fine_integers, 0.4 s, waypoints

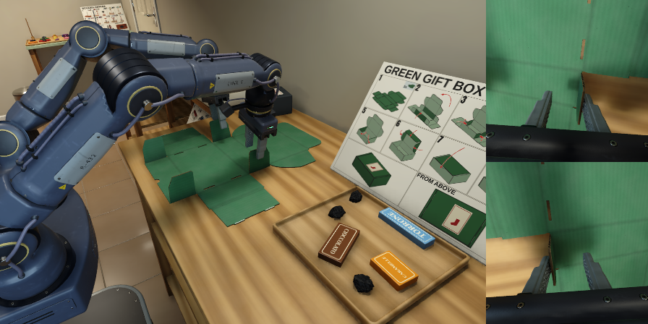R 627 -109 65, 0 22 -98, -2 97 22, 45. L 621 98 65, 0 -22 -98, -2 98 -22, 42. Base. Camera 251 -764 478, 39 76 -52, 87 -49 -6
62669,-10874,6539,357,-31200,-3494,4534,62127,9799,6476,357,-31216,3437,4190,0,0,0

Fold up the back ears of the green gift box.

62640,-7639,5096,355,-30918,-5347,3634,62197,6687,5044,358,-30945,5403,3590,1,-4,0
